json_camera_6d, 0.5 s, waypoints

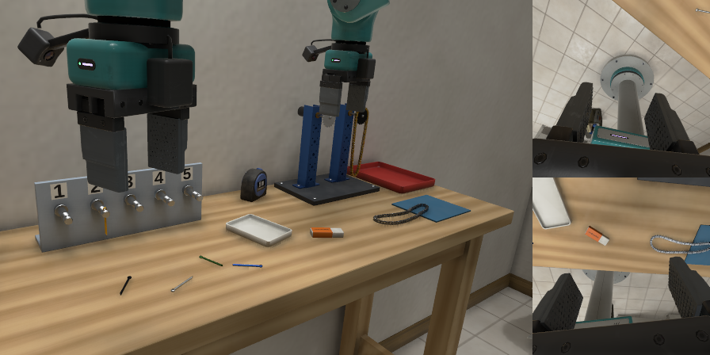R 149 -136 838, -6 95 30, 62 -19 76, 94. L -112 -11 382, -6 95 30, 50 -23 84, 58. Camera 347, 6 -95 -30
{"right": {"position": [0.149, -0.136, 0.838], "rotation": [-0.781, -0.231, 0.580, 0.622, -0.195, 0.759], "gripper": 0.094}, "left": {"position": [-0.112, -0.011, 0.382], "rotation": [-0.864, -0.198, 0.463, 0.500, -0.227, 0.836], "gripper": 0.058}}

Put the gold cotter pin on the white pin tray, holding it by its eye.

{"right": {"position": [0.170, -0.146, 0.853], "rotation": [-0.781, -0.231, 0.580, 0.622, -0.195, 0.759], "gripper": 0.094}, "left": {"position": [-0.167, -0.014, 0.489], "rotation": [-0.973, -0.126, 0.192, 0.220, -0.276, 0.936], "gripper": 0.011}}
